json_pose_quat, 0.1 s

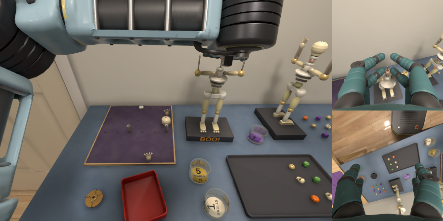R 381 -281 298, 0 0 -100, 0 100 0, 112, tips 19 -66 131, 19 66 131, -19 66 131, -19 -66 131. L 567 31 285, 91 9 -41, 9 -100 0, 10, tips 19 13 131, 19 -13 131, -19 -13 131, -19 13 131. Base. Head 20 37. Camera 134 28 402, 75 27 -61, 34 -94 0
{"right": {"position": [0.381, -0.281, 0.298], "rotation": [0.001, 0.000, -1.000, -0.001], "gripper": 0.112, "thumb": [0.019, -0.066, 0.131], "index": [0.019, 0.066, 0.131], "middle": [-0.019, 0.066, 0.131], "ring": [-0.019, -0.066, 0.131]}, "left": {"position": [0.567, 0.031, 0.285], "rotation": [0.027, -0.838, -0.038, -0.544], "gripper": 0.010, "thumb": [0.019, 0.013, 0.131], "index": [0.019, -0.013, 0.131], "middle": [-0.019, -0.013, 0.131], "ring": [-0.019, 0.013, 0.131]}, "base": [0.000, 0.000, 0.000], "head": [0.346, 0.650]}

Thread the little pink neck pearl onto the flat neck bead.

{"right": {"position": [0.381, -0.282, 0.298], "rotation": [0.001, 0.000, -1.000, 0.000]}, "left": {"position": [0.567, 0.031, 0.264], "rotation": [0.027, -0.839, -0.038, -0.543], "middle": [-0.019, -0.009, 0.130], "ring": [-0.019, 0.009, 0.130]}}
